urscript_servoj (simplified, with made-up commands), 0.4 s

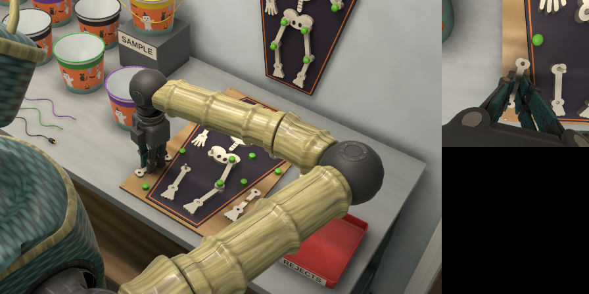R joints 94 11 84 114 91 84 -73, 517 185 27, 0 0 -100, -6 -100 0, 11. Torso joints 512. Camera -102 -589 1057, 53 47 -70, 70 -71 5
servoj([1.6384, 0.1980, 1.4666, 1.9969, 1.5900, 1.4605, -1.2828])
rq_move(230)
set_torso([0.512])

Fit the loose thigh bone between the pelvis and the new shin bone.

servoj([1.6603, 0.2151, 1.4840, 1.9941, 1.6193, 1.4724, -1.3043])
rq_move(255)
